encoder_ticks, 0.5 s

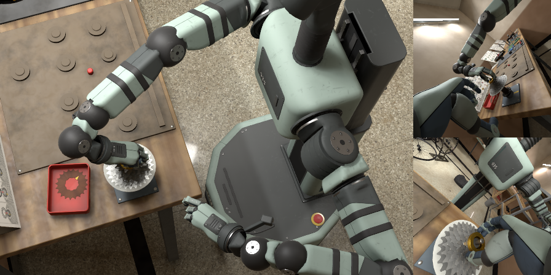R joints 108 -16 35 31 -10 -107 -124, 502 44 992, 0 0 -100, -98 21 0, 42, tips 13 11 105, 20 66 105, 6 66 106, -9 33 56. L joints 113 100 82 134 37 -24 -93, 389 233 1030, 26 -39 -88, -50 73 -47, 38, tips 13 -5 96, 13 -75 97, 5 -36 62, -8 -34 56. Torso joints 696. Base. Camera 506 592 2453, -13 -35 -93, -95 31 1
3275,1872,2443,2404,1931,834,636,42,13,11,105,20,66,105,6,66,106,-9,33,56,3334,3185,2981,3568,2472,1780,990,38,13,-5,96,13,-75,97,5,-36,62,-8,-34,56,696,0,0,2048

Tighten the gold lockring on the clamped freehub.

3276,1868,2438,2403,1938,829,619,36,13,13,104,20,56,105,6,65,105,-9,33,56,3333,3185,2980,3568,2470,1780,989,38,13,-5,95,13,-75,97,5,-36,62,-8,-34,56,696,0,0,2048
